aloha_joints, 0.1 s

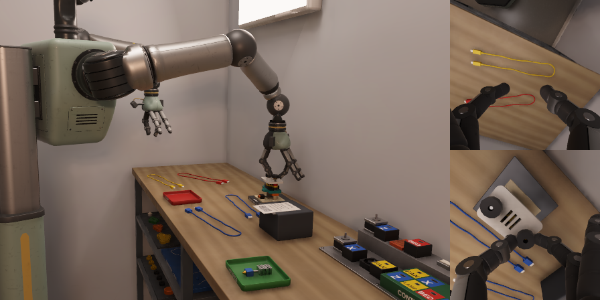R joints 107 22 -131 67 -63 28 -159, 661 -249 114, 0 0 -100, 42 -91 0, 19, tips 0 -19 145, 23 86 142, 0 18 147, -23 87 141. L joints 128 49 -127 110 -75 20 55, 503 305 210, 0 -1 -100, 0 100 -1, 39, tips 0 29 145, 23 -102 129, 0 -28 146, -23 -103 129. Torso joints 770. Base. Camera -393 -1235 431, 63 76 -16, 77 -64 2
[2.239, 0.863, -2.222, 1.912, -1.312, 0.355, 0.963, 0.31, 0.000, 0.029, 0.145, 0.023, -0.102, 0.129, 0.000, -0.028, 0.146, -0.023, -0.103, 0.129, 1.874, 0.380, -2.294, 1.164, -1.105, 0.491, -2.779, 0.15, 0.000, -0.019, 0.145, 0.023, 0.086, 0.142, 0.000, 0.018, 0.147, -0.023, 0.087, 0.141, 0.770, 0.000, 0.000, 0.000]

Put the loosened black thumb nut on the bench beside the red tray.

[2.239, 0.863, -2.222, 1.913, -1.312, 0.354, 0.963, 0.32, 0.000, 0.030, 0.145, 0.023, -0.102, 0.129, 0.000, -0.028, 0.146, -0.023, -0.103, 0.129, 1.891, 0.381, -2.290, 1.170, -1.120, 0.499, -2.772, 0.03, 0.000, -0.009, 0.141, 0.023, 0.089, 0.140, 0.000, 0.003, 0.141, -0.023, 0.089, 0.140, 0.770, 0.000, 0.000, 0.000]
